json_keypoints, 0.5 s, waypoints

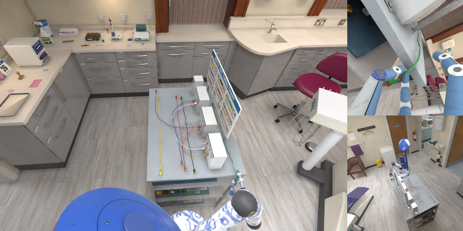R 512 -68 881, 78 57 -24, 61 -62 50, 43, tips 0 -9 147, 61 36 147, -8 5 147. Base. Camera -52 70 1968, 56 34 -75, 54 -84 2
{"arm": {"points": [418.5, -136.7, 909.7, 493.3, -48.4, 865.2, 531.4, -87.2, 896.2], "thumb": [0.0, -8.6, 146.5], "index": [60.7, 35.6, 147.1], "middle": [-7.7, 4.6, 146.7]}, "base": [0.0, 0.0, 0.000]}

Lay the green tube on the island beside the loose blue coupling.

{"arm": {"points": [418.1, -137.5, 940.1, 492.9, -49.1, 895.7, 530.9, -87.8, 926.6], "thumb": [0.0, -8.3, 146.4], "index": [60.8, 35.7, 146.7], "middle": [-7.7, 4.3, 146.9]}}
